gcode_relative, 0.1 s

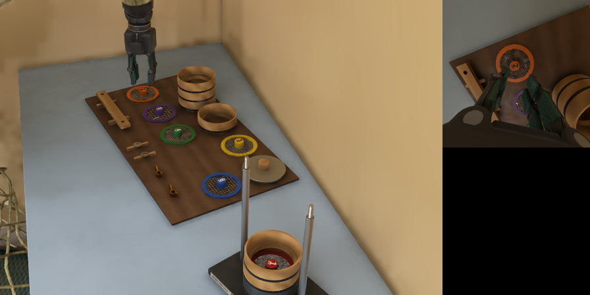R 556 291 85, -2 0 -100, 98 -20 -2, 37. Base. Camera 693 -1276 942, 5 81 -58, 100 -6 0

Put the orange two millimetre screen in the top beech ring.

G91 G1 X-1.3 Y5.6 Z-3.1
